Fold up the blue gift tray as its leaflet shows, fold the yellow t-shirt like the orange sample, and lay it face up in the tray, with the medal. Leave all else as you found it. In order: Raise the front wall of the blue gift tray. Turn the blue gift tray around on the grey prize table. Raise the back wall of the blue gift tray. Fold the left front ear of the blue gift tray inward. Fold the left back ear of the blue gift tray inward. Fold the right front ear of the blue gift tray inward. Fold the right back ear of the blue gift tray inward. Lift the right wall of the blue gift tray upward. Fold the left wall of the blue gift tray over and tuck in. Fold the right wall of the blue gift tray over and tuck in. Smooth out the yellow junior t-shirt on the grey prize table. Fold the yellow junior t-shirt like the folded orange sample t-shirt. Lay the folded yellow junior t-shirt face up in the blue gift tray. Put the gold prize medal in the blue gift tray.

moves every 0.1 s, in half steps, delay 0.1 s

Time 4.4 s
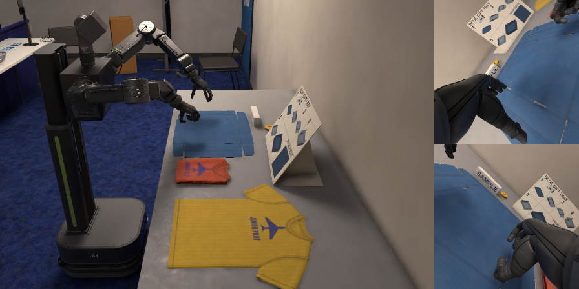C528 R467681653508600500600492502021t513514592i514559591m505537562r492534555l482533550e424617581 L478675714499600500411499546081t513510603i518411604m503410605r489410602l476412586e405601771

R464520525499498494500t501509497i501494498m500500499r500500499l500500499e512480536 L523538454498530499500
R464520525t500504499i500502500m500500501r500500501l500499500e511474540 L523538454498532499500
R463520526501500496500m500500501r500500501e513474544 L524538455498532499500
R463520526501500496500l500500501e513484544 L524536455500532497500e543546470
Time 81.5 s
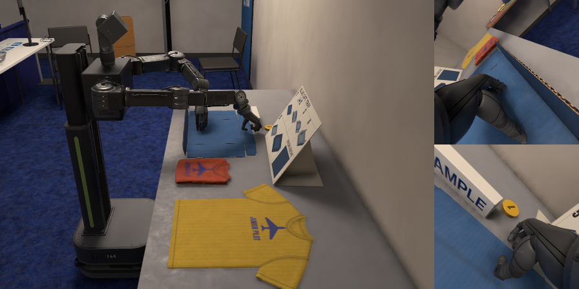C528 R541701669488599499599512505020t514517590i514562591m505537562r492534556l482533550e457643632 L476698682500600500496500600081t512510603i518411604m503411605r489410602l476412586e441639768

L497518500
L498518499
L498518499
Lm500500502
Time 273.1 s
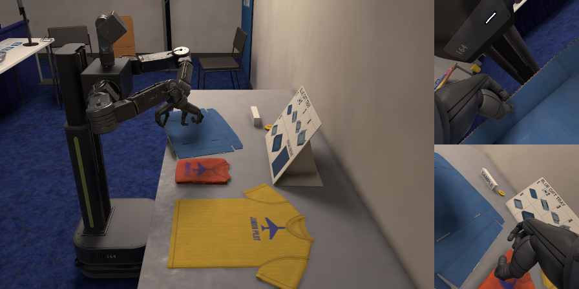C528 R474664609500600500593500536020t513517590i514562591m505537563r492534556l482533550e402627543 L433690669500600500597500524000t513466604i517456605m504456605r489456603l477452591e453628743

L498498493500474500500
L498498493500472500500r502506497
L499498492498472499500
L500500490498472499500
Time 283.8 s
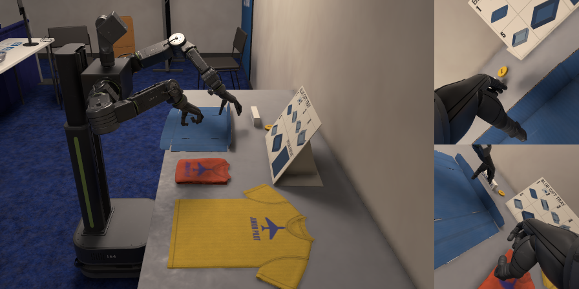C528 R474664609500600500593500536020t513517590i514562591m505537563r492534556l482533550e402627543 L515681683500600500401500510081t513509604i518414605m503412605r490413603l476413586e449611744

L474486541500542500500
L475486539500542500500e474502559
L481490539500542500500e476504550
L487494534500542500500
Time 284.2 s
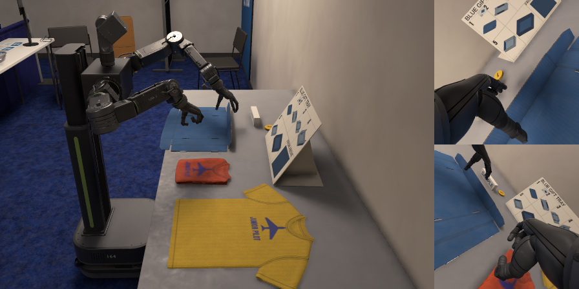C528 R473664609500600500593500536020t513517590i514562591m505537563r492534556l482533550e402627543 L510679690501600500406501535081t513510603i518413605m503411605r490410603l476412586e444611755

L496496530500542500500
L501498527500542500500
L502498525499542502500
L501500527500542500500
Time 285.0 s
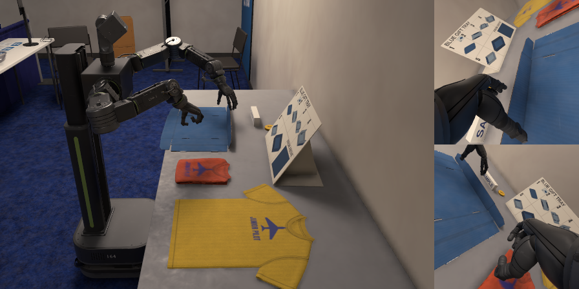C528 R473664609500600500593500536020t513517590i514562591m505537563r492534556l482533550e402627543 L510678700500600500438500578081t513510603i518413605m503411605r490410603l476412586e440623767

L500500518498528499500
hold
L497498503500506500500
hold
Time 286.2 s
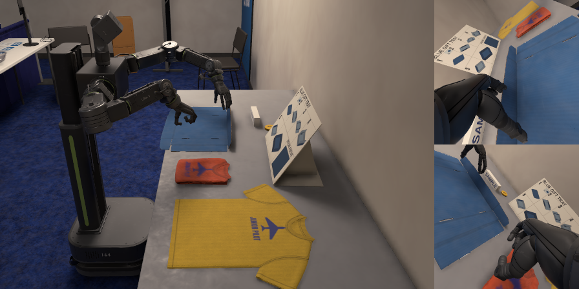C528 R460664613500600500593500536020t513517590i514562591m505537563r492534556l482533550e388627548 L498678706500600499452501588081t513510603i518413605m503411605r490410603l476412586e428626773

B445523495
B446523495
B452520496
B461516497
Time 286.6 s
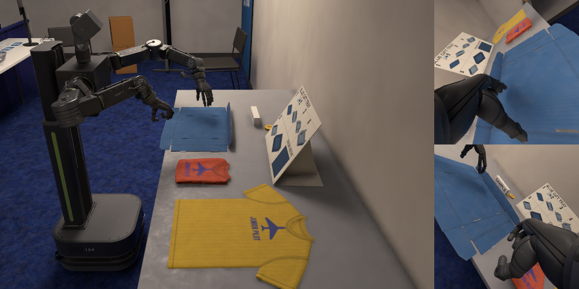C528 R439664620500600500594500534020t513517590i514562591m505537563r492534556l482533550e369627555 L477678713500600499453501588081t513510603i518413605m503411605r490410603l476412586e412626778

B472512498
B486506499
hold
hold
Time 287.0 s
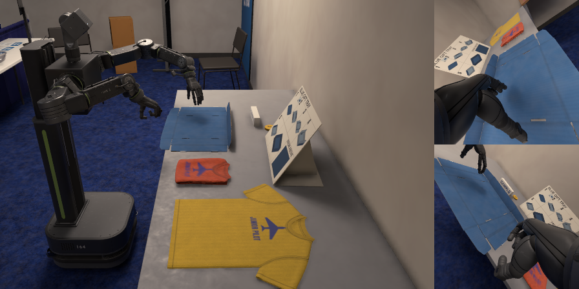C528 R428664624500600500594500534020t513517590i514562591m505537563r492534556l482533550e356627560 L467678717501600499453501588081t513510603i518413605m503411605r490410603l476412586e400626783

hold
L494496501
hold
hold
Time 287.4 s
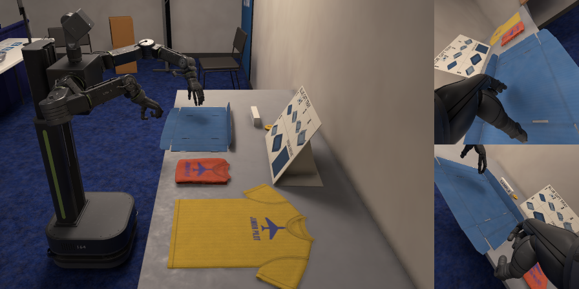C528 R429664623500600500594500534020t513517590i514562591m505537563r492534556l482533550e356627559 L468678716500600499453501588081t513510603i518413605m503411605r490410603l476412586e400626783

hold
R500510518500502497500t500499500i499501500 L501506496
R499518536501504496500t499495500i499505500 L501510493
R500526550501506493500 L502514491500502500500
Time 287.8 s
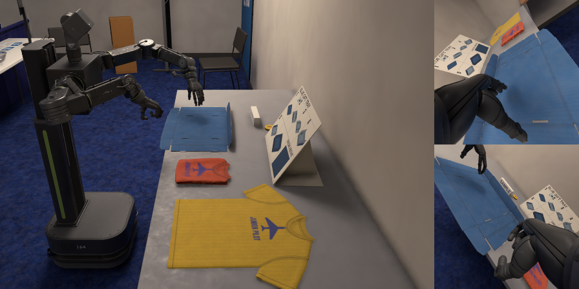C528 R429665624500600500594500533021t513516590i514562591m505537563r492534556l482533550e356627560 L468679716500600499453501588081t513510603i518413605m503411605r490410603l476412586e400626783

R501528552502508494500t500496500 L503514490
R501528552502508491500 L503516490
R499528554502506491500 L503516490
R499528554502506491500 L502516488500502500500
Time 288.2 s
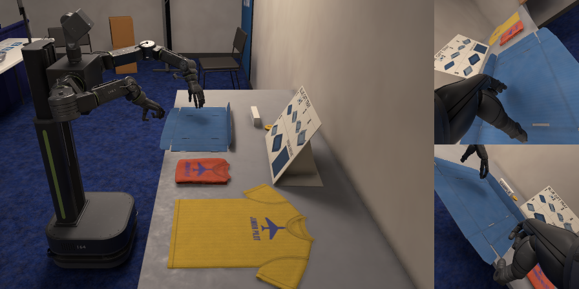C528 R430670633505600501596495529027t513512590i513567591m505537563r492534556l482533550e363625562 L469681714500600499454500589081t513510603i518413605m503411605r490410603l476412586e402628781

R499528554502506494500 L502514488
R501528552502506494500e555488528 L505516488
R501528552502506494500 L503516490
R501528552502508491500 L503516490
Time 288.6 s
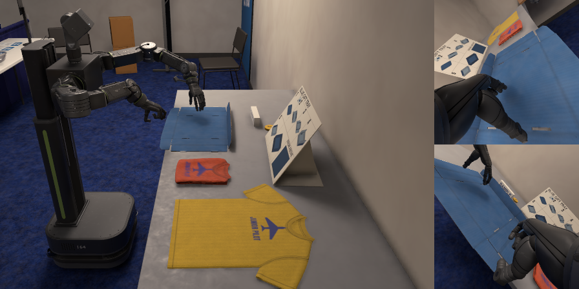C528 R430676644509600502596491525028t513512590i513567591m505537563r492534556l482533550e374623567 L470685711500600499455500589081t513510603i518413605m503411605r490410603l476412586e404630778

R501528552502508491500 L502516488501502498500
R501528552502506491500 L503516490
R501528552502506494500 L503516490500502500500
R499528551502506494500 L505514488
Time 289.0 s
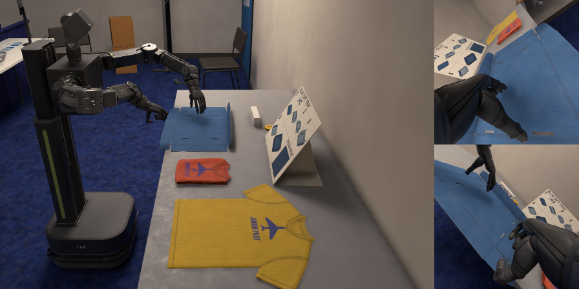C528 R431681653513599502597487521028t513512590i513567591m505537563r492534556l482533550e385624574 L471688709500600500456500590081t513510603i518413605m503411605r490410603l476412586e405631776

R501528552501508493500e562508551 L503514487500502500500
R501528552502508491500e559508554 L503514487
R501528552502506491500e557502560 L502516488
R501530552502506494500e554496566 L502516488
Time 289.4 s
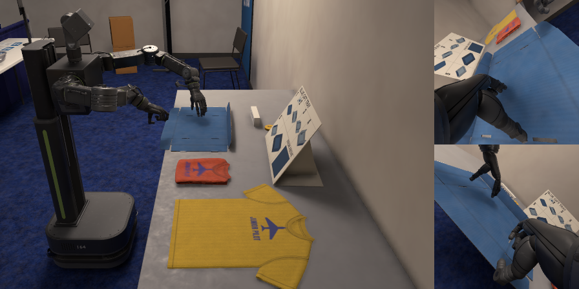C528 R431686662518598502597482516028t513512590i513567591m505537563r492534556l482533550e395625584 L472691707500600500456500590081t513510603i518413605m503411605r490410603l476412586e406633774

R500530550501506493500e552492572 L502516488500502500500
R504536542502508488500e548500571 L503516490
R506544534503508481500e543514567 L503516490
R505550528502506478500e543500580 L503514487
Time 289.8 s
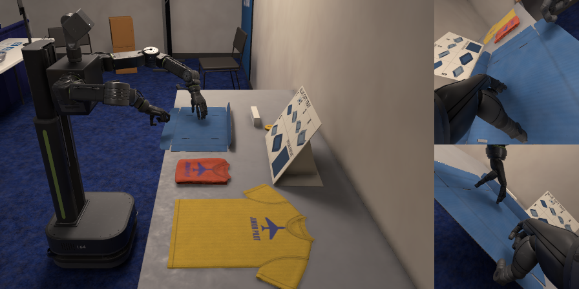C528 R432691669522597502597478512028t513512590i513567591m505537563r492534556l482533550e402624593 L473693706500600500457500590081t513510603i518413605m503411605r490410603l476412586e407635772

R506552524504506477500e543466611 L503514487500502500500
R512552517502504478500e538456617 L503516490
R517548511501504483500e528466604 L502516491
R512532507e516486565 L502508491
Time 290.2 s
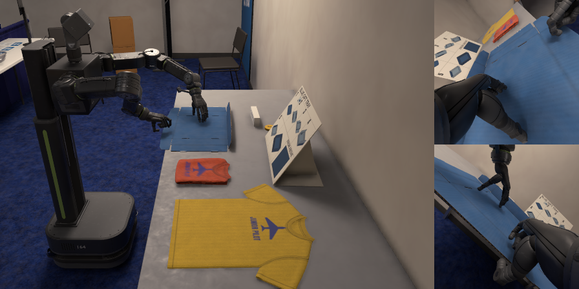C528 R435701673535594503593465509028t513512590i513567591m505537563r492534556l482533550e409621610 L474696704499600500458500591081t513510603i518413605m503411605r490410603l476412586e408636770

Re507494532
hold
hold
R498500499 L497500500
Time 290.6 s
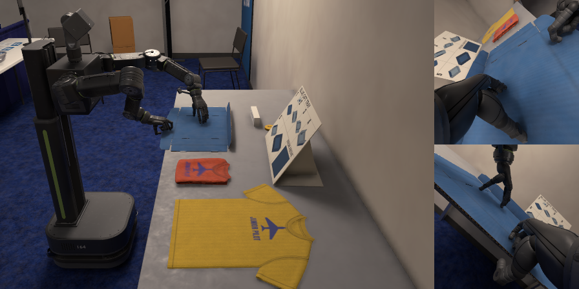C528 R436704673537593503592463508028t513512590i513567591m505537563r492534556l482533550e411619618 L474697703499600500458500591081t513510603i518413605m503411605r490410603l476412586e409637769

hold
L497506500
L497510500
L497514500
Ri500501500 L497516500
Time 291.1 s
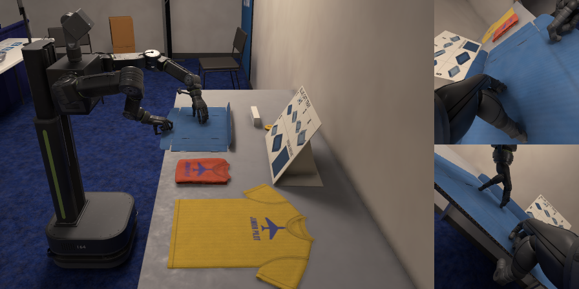C528 R436704673537593503592463508028t513512590i513567591m505537563r492534556l482533550e411619618 L474698703500600500458500591081t513510603i518413605m503411605r490410603l476412586e409638769

L498518499
L498520499m501500501
L498522499
Ri500499500 Lt499500500
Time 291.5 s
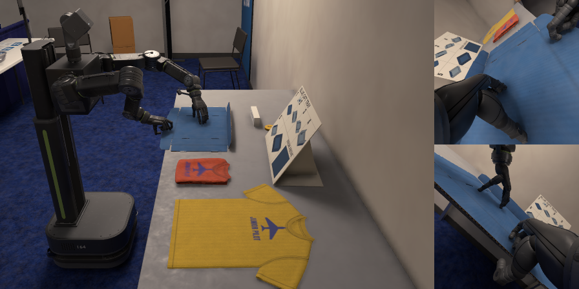C528 R436704674537593503592462508028t513512590i513568591m505537563r492534556l482533550e411619618 L474699703501600498458502591081t513511603i518413605m503411604r490410603l476412586e409639769

L497524500
hold
L497524500505502504500m501499502
L497526500i500497499
hold
Li500498499
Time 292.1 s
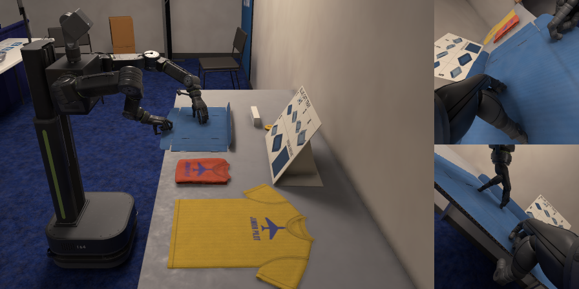C528 R436704674537593503592462508028t513512590i513567591m505537563r492534556l482533550e411619618 L474699703502600497458503591081t513512603i518411604m503411604r490410603l476412586e409640769

Lt499498501m501498503
hold
hold
R508500499 Lm500498502
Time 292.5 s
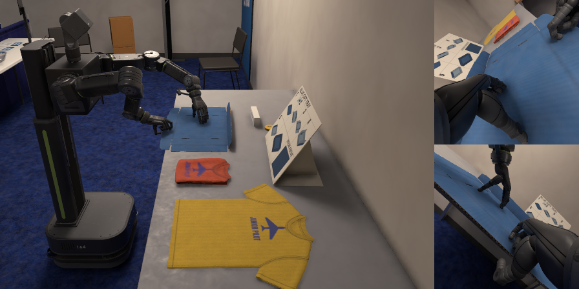C528 R436704674537593503592462508028t513512590i513567591m505537563r492534556l482533550e411619618 L474699703502600497458504591081t513511603i518410604m504411605r490410603l476412586e408640769

R517500498
R523498498502502501500 Lm500498501
R525498498
R524500499 Lt498498501
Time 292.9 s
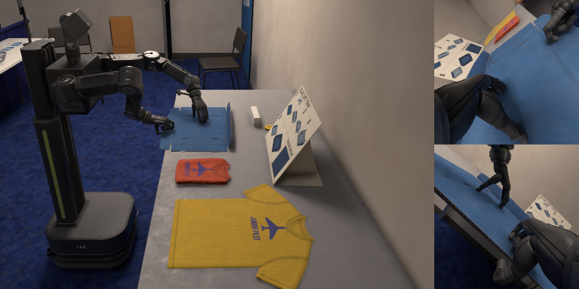C528 R439704674537593503593463507028t513512590i513567591m505537563r492534556l482533550e411619617 L474699703502600497458504591081t513511603i518410604m504411606r490410603l476412586e408640769

R523498498
R517494498e497488500
R513490497 Lm500497501
R507484498499500502500
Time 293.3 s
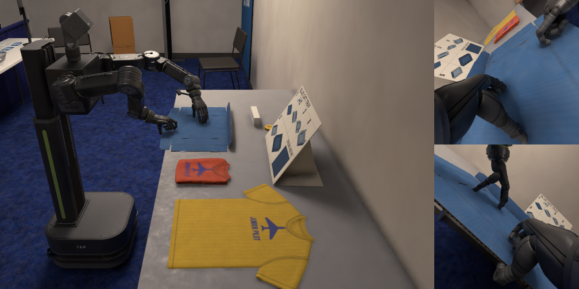C528 R441703674537593503593463507028t513511590i513567591m505537563r492534556l482533550e411619617 L474699703502600497458504591081t513511603i518410604m504411605r490410603l476412586e408640769

R504480498
R503478500500500503500
R506478499
R506476499500500503500
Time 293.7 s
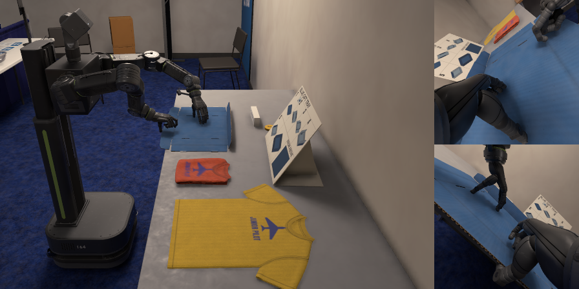C528 R442700673536593503593464507029t513510591i513567591m505537563r492534556l482533550e410616616 L474699703502600497458504591081t513511603i518410604m504411605r490410603l476412586e408640769

R508474499499500504500t500502499
R510474500501500506500e489470494 Lt497497500m500497500
R511476499501500508500t500504498
R514476499500500510500
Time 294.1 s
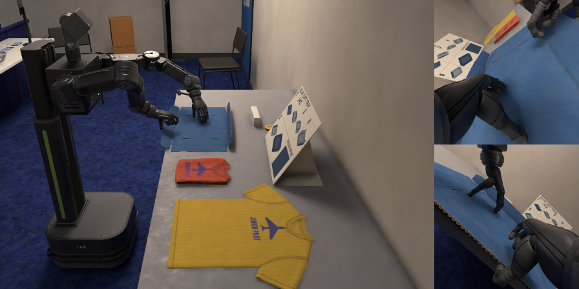C528 R443696673534594503594465507030t513509592i513567591m505537563r492534556l482533550e409613615 L474699703502600497458504591081t513511603i518410604m503411605r490410603l476412586e408640769

R516478500500500510500t500504497 Lm500496501
R518478500500500510500t500504497 Lt498496501
R520480501500500510500e490486484 Lt498496501
R521482499498500512500t500503497e491494482 Lt498495501
